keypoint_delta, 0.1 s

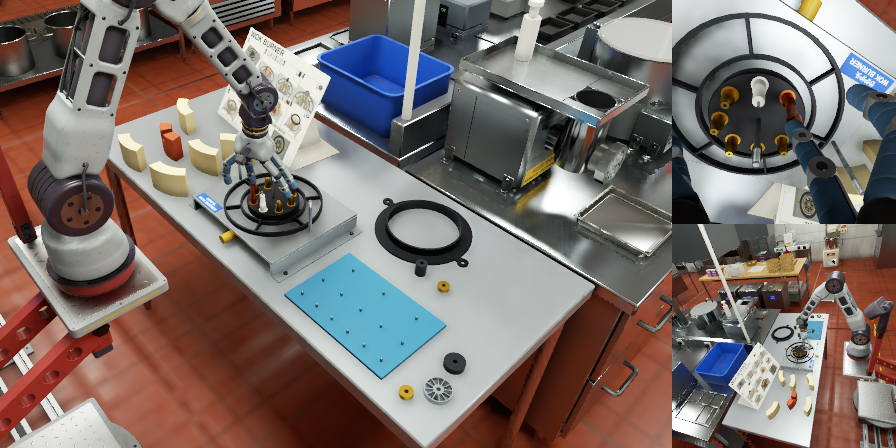R -177 863 1167, -9 99 6, -95 -11 29, 126, tips 19 -95 134, 18 58 147, -18 8 155, -18 -96 134. Base. Camera 1012, 2 65 76, 100 -3 0

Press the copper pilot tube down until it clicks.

R499504504502498492503503495t500499500i500500500m500501500r500500500 B500500500
